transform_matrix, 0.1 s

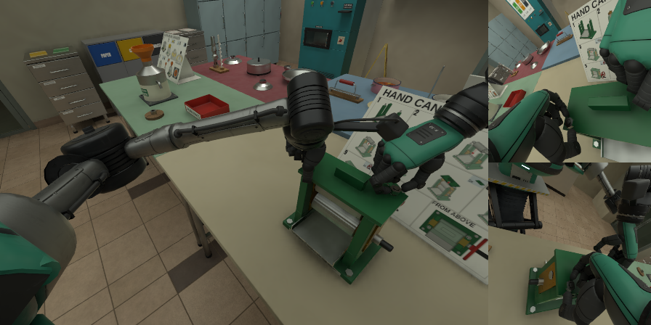R 495 -80 993, -1 0 -100, -54 84 1, 13, tips 17 27 107, 17 66 108, 7 44 74, -10 40 66, -22 39 60. L 494 77 994, 1 0 -100, -99 -13 -1, 13, tips 17 -27 107, 17 -67 108, 6 -43 74, -10 -40 66, -21 -39 60. Base. Head 26 33. Camera 135 39 1306, 68 36 -64, 43 -90 -5
right matrix: -0.843 -0.537 -0.008 0.495 -0.537 0.843 0.004 -0.080 0.005 0.008 -1.000 0.993; gripper: 0.013; thumb: 0.017 0.027 0.107; index: 0.017 0.066 0.108; middle: 0.007 0.044 0.074; ring: -0.010 0.040 0.066; little: -0.022 0.039 0.060
left matrix: 0.132 -0.991 0.006 0.494 -0.991 -0.132 -0.002 0.077 0.003 -0.006 -1.000 0.994; gripper: 0.013; thumb: 0.017 -0.027 0.107; index: 0.017 -0.067 0.108; middle: 0.006 -0.043 0.074; ring: -0.010 -0.040 0.066; little: -0.021 -0.039 0.060
base: 0.000 0.000 0.000
head: 0.449 0.578

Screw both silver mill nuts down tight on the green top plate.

right matrix: -0.844 -0.536 -0.008 0.495 -0.536 0.844 0.004 -0.080 0.005 0.008 -1.000 0.993; gripper: 0.007; thumb: 0.018 0.032 0.106; index: 0.018 0.061 0.108; middle: 0.007 0.044 0.073; little: -0.021 0.039 0.059
left matrix: 0.132 -0.991 0.005 0.494 -0.991 -0.132 -0.001 0.077 0.002 -0.004 -1.000 0.994; gripper: 0.007; thumb: 0.017 -0.032 0.107; index: 0.017 -0.062 0.108
